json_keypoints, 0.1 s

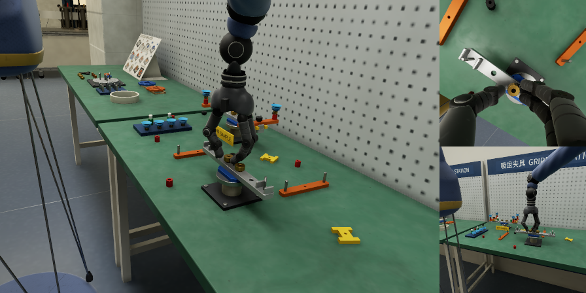R 564 -383 110, 1 0 -100, 57 -82 1, 27, tips 0 -26 177, 15 24 178, -15 24 178. Base. Camera 152 -1046 446, 46 80 -38, 88 -48 6
{"arm": {"points": [562.9, -382.5, 230.4, 550.3, -363.3, 110.2, 577.2, -402.3, 110.5], "thumb": [0.0, -25.7, 176.9], "index": [15.2, 24.1, 177.7], "middle": [-15.2, 24.3, 178.5]}, "base": [0.0, 0.0, 0.000]}

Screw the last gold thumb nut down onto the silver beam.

{"arm": {"points": [562.7, -383.1, 228.3, 546.8, -366.8, 108.1, 580.3, -399.7, 108.4], "thumb": [0.0, -25.6, 176.9], "index": [15.2, 23.5, 177.7], "middle": [-15.2, 24.2, 178.5]}}
